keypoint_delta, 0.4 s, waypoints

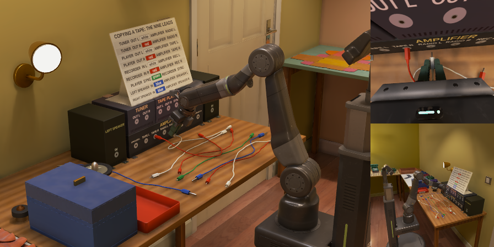R -55 883 2230, -40 86 31, 61 0 79, 11. Base. Camera 1738, 0 35 94, 100 1 0

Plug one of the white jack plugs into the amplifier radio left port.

R493500504507499510494499492 B500500500
